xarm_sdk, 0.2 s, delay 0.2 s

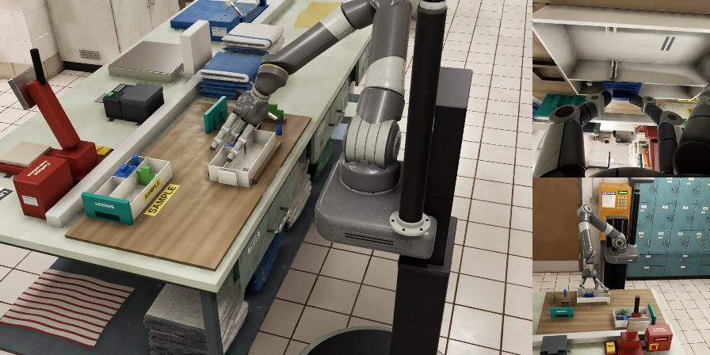R 538 -286 977, 51 -3 -86, 3 100 -2, 28, tips 0 -29 176, 30 127 155, 0 23 177, -30 127 155. Base. Camera -147 1277 1946, 29 -78 -56, -95 -32 -5
arm.set_servo_cartesian([537.6, -286.3, 976.7, -178.7, 30.8, 179.0])
arm.set_gripper_position(158)
arm.move_thumb(0.0, -28.7, 175.6)
arm.move_index(30.3, 126.5, 155.3)
arm.move_middle(0.0, 22.9, 176.6)
arm.move_ring(-30.3, 126.6, 155.3)
base.move(0.0, 0.0, 0.0)

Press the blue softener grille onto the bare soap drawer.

arm.set_servo_cartesian([537.5, -286.3, 979.4, -178.8, 30.8, 178.8])
arm.set_gripper_position(186)
arm.move_thumb(0.0, -32.0, 175.6)
arm.move_index(30.3, 126.5, 155.4)
arm.move_middle(0.0, 25.7, 176.7)
arm.move_ring(-30.3, 126.5, 155.4)
